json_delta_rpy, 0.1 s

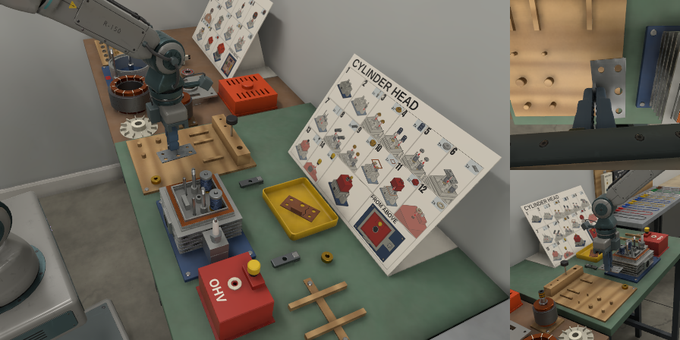R 473 76 896, 1 0 -100, -11 -99 0, 3. Base. Camera 188 -606 1454, 46 59 -66, 81 -58 5

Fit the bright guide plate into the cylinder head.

{"arm": {"position": {"x": -2.8, "y": -7.5, "z": 7.6}, "rotation": {"roll": 0.1, "pitch": 0.2, "yaw": 4.0}, "grip": 0.00}}
